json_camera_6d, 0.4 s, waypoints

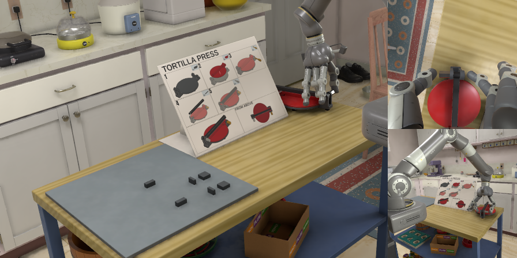R 473 -131 1885, 29 93 21, -63 35 -69, 71, tips 0 -49 176, 30 108 170, 0 46 178, -30 108 170. Camera 734, -8 -91 -40
{"arm": {"position": [0.473, -0.131, 1.885], "rotation": [0.719, -0.066, -0.692, -0.632, 0.354, -0.690], "gripper": 0.071, "thumb": [0.000, -0.049, 0.176], "index": [0.030, 0.108, 0.170], "middle": [0.000, 0.046, 0.178], "ring": [-0.030, 0.108, 0.170]}}

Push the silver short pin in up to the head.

{"arm": {"position": [0.473, -0.131, 1.885], "rotation": [0.719, -0.066, -0.692, -0.632, 0.354, -0.690], "gripper": 0.079, "thumb": [0.000, -0.053, 0.176], "index": [0.030, 0.124, 0.158], "middle": [0.000, 0.050, 0.178], "ring": [-0.030, 0.124, 0.158]}}
